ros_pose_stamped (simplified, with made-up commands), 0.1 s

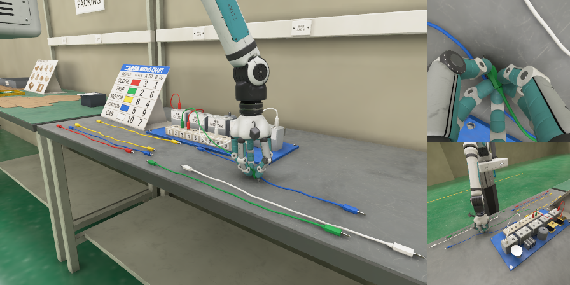R 532 -349 20, -3 -8 -100, 34 93 -9, 18, tips 0 -27 146, 10 -3 145, 5 9 145, -9 9 146, -12 -4 143. Camera -80 -672 302, 77 57 -29, 59 -80 2
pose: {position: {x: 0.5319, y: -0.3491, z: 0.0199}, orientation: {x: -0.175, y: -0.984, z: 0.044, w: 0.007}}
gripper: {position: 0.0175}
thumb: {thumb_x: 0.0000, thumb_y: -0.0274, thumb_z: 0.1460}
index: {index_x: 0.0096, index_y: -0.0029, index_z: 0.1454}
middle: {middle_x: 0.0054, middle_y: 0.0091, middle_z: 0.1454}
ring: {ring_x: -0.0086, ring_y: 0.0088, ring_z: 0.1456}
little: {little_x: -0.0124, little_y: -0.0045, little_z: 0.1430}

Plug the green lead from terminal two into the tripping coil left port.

pose: {position: {x: 0.5318, y: -0.3494, z: 0.0377}, orientation: {x: -0.175, y: -0.984, z: 0.043, w: 0.007}}
gripper: {position: 0.0138}
thumb: {thumb_x: 0.0000, thumb_y: -0.0034, thumb_z: 0.1320}
index: {index_x: -0.0214, index_y: 0.0071, index_z: 0.1194}
middle: {middle_x: -0.0126, middle_y: -0.0175, middle_z: 0.1184}
ring: {ring_x: 0.0125, ring_y: -0.0175, ring_z: 0.1188}
little: {little_x: 0.0132, little_y: 0.0045, little_z: 0.1232}
